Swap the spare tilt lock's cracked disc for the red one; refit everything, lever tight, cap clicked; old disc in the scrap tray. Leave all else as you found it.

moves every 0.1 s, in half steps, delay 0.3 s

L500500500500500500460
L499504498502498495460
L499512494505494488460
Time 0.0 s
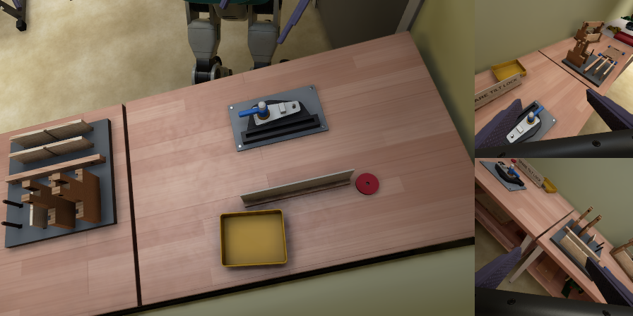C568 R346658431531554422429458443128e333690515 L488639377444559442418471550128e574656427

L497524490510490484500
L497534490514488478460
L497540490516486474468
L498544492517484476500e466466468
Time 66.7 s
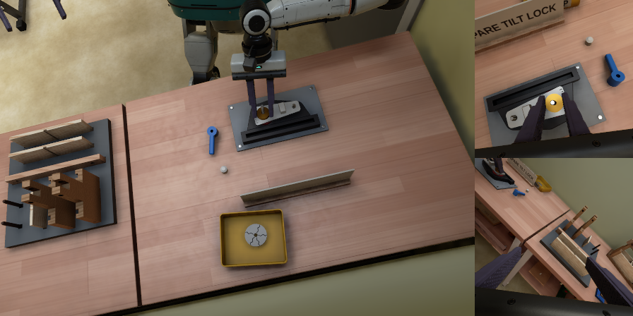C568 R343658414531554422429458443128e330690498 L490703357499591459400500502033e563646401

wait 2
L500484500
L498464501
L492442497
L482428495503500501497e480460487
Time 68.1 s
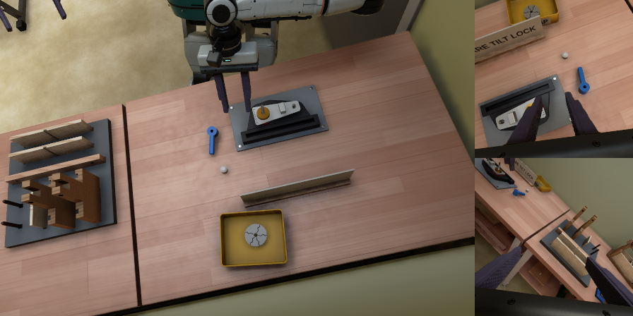C568 R343658414531554422429458443128e330690498 L472689354499594466400500504046e546637390

L460548491
L483538497
L497520499
L500508500
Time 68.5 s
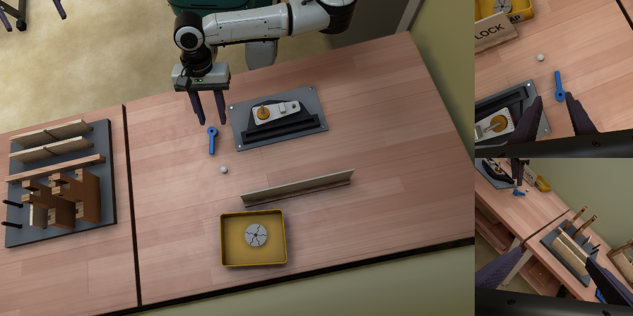C568 R343659414531554422429458443128e330690498 L455698351499596471400500506046e530641384

hold
hold
L500508500
L500520500
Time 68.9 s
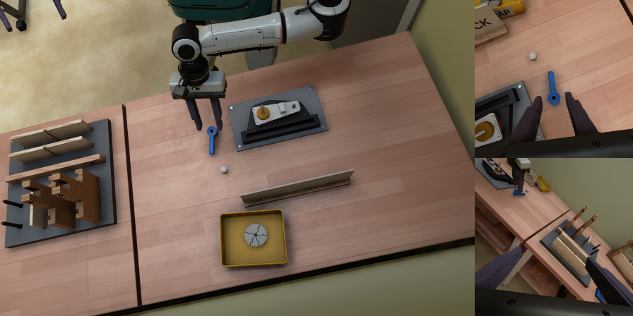C568 R343658414531554422429458443128e330690498 L453704351498596471400500506046e528643383

L500530500
L502532499
L500526500
L500516500
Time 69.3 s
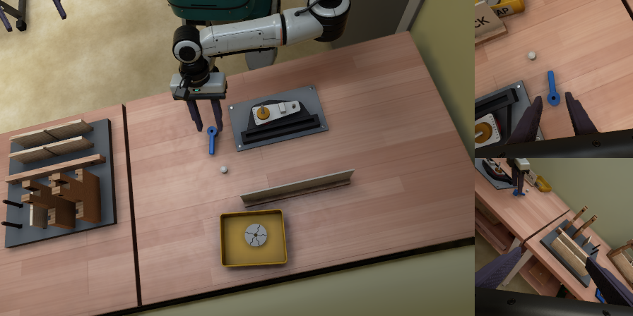C568 R343658414531554422429458443128e330690498 L453706351498596471400500506046e528645383

hold
L500504500
L500502500500500500460
L500500500500500500460
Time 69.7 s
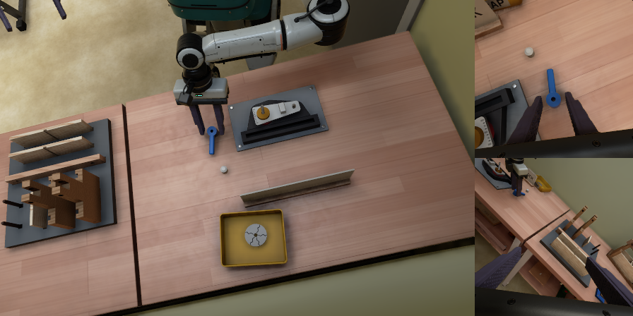C568 R343658414531554422429458443128e330690498 L453711351498596471400500506046e528647383

L500498500500500500460
L500500500500500500460
L500500500
hold
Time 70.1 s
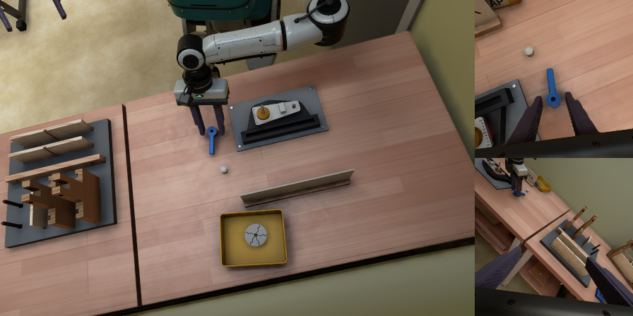C568 R343658414531554422429458443128e330690498 L453712351498596471400500506040e528648383

L500496500
L503482501
L510464502497500499500
L532448506493498499500
L557438512488494499500e558464518
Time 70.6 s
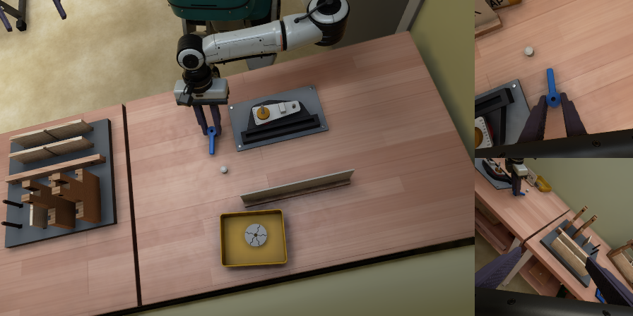C568 R343658414531554422429458443128e330690498 L453712351498596471400500506027e528647383

L575438516485492501500
L583442519484492499500
L587446517484492499500
L587446517484492499500
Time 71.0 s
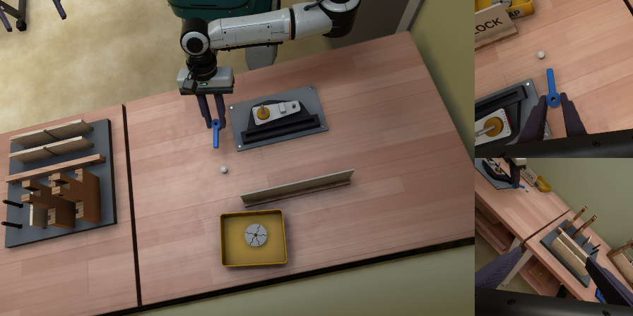C568 R343658414531554422429458443128e330690498 L460701352499594466400500504027e535642385

L583458519484492499500
L573474517486494498500
L552498510490496498500
L526516503
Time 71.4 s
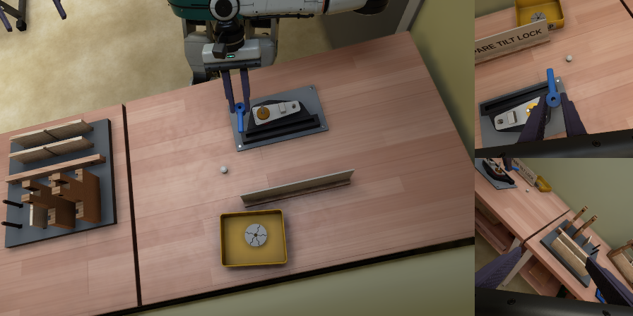C568 R343659414531554422429458443128e330690498 L478689356500589454400500498027e552638394

L507516501500498500500
L501506502
hold
hold
